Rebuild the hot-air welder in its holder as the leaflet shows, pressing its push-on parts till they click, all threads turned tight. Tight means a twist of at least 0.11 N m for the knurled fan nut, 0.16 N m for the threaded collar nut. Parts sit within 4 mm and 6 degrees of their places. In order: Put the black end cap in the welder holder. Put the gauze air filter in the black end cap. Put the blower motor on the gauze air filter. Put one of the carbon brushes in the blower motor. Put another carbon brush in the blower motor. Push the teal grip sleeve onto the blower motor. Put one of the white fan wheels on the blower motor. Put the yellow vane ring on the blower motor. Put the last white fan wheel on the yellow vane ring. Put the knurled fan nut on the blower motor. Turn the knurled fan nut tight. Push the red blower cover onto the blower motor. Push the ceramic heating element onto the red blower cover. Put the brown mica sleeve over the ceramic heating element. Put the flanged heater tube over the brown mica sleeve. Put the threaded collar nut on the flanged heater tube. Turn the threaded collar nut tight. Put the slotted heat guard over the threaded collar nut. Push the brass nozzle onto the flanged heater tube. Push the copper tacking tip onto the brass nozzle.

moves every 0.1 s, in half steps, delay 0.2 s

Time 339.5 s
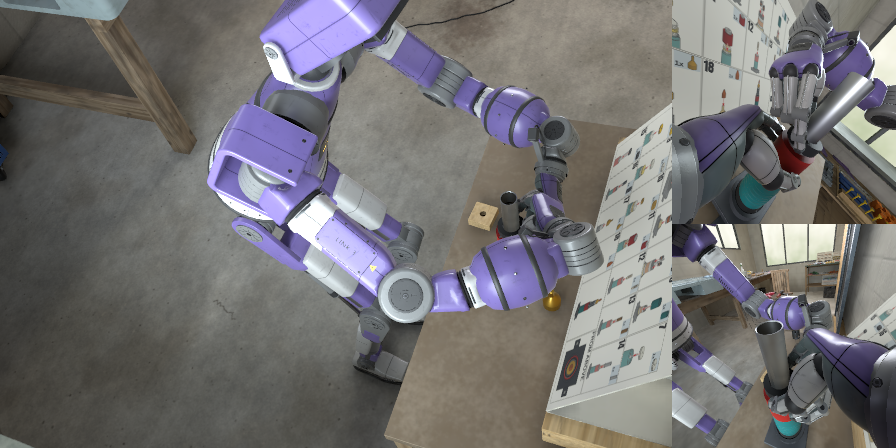C555 R507830452443577529544499590030t515515624i516576626m507544571r490540563e454800402 L507842453419534452450501586054t516487624i524418625m506419626r490457555e481830548

R489502491502604501500m500500497e357506430
R488502492501596498500m500500497r500500497
R488502497501588498500
R488502500503584499500m500500497r500501497
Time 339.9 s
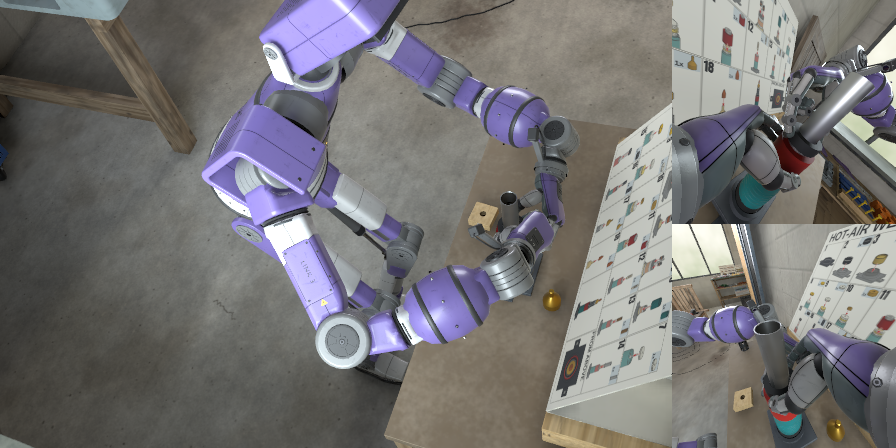C555 R506830451478577559593499536030t515516624i515577626m507544568r490540560e426802388 L507842453419534452450501586054t516487624i524418625m506418626r490457555e481830548

R489500502503576499500
R488500507500572500500m500500497r500501498e452550526
R489500510500580500500e461608575
R491502506501590498500t503515498i502482497m500501498r500501499e478632612
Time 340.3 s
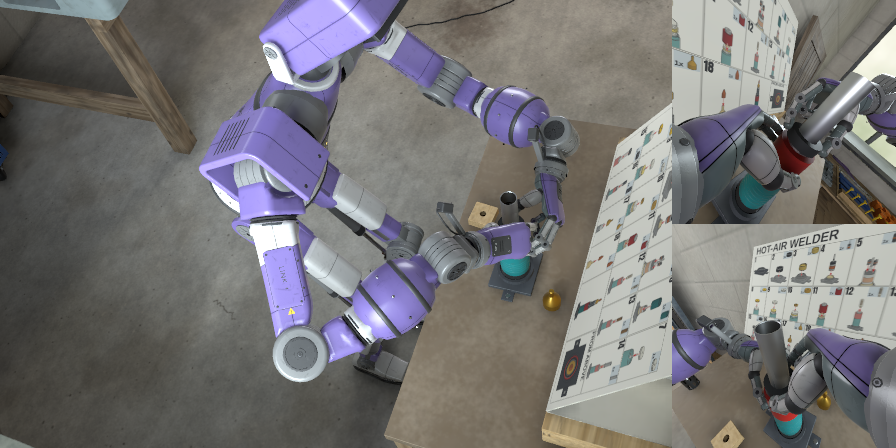C555 R505830452515577562598499478029t514516624i515578625m507544565r490541557e411805387 L507842453419534453450501586054t516487624i524419625m506419626r490457555e481830548

R492502505501598498500e504626638
R496500507500600500500e535606653
R495500508500590500500e548578643
R496500509500568500500e547546611
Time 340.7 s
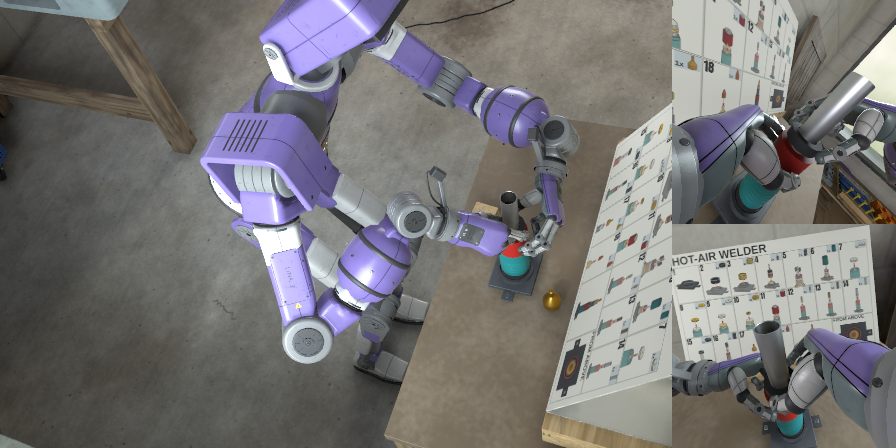C555 R505830452552576539561499421030t515515624i515577626m507545563r490542556e411830414 L507842453419534452450501586054t516487624i524419625m506419626r490457555e481830548

R498498506499540502500e533522567 Lt501476496m499511498
R499498502499518502500
hold
hold
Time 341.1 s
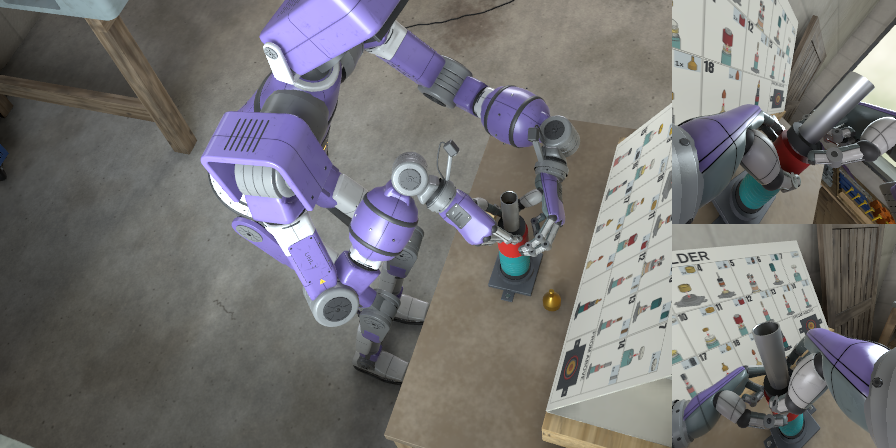C555 R505830452562576520531499405030t514515624i515577626m507545563r490542556e417836429 L507842453419534452450501586054t515487624i524419625m506419626r490457555e481830548

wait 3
R500496500
Rt504517498r499501499
hold
hold
Rt502511499i501489499
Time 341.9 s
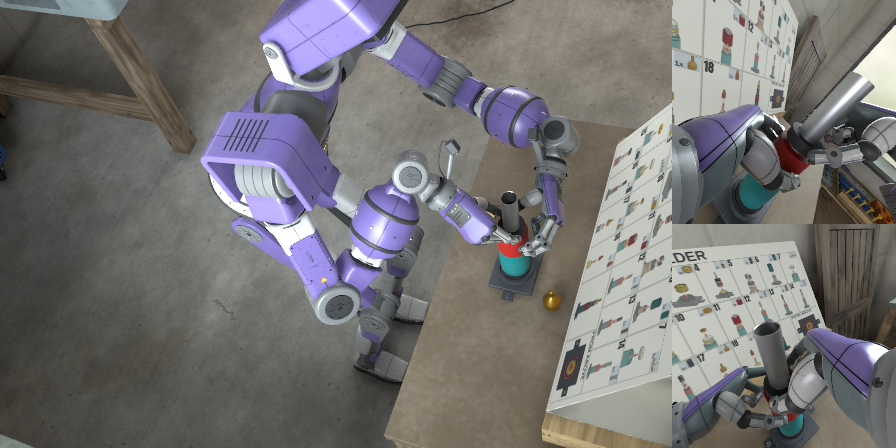C555 R505830452561577519531499405030t514515624i515577625m507545563r490543556e417836430 L507842453419534452450501586054t515487624i524419625m506419626r490457555e481830548

R500496500t500503500i500497500
R500496500500498500500t500499500i500501500
R500496500500496500500t500499500i500501500
R501498498500478500500t501498500i501502500
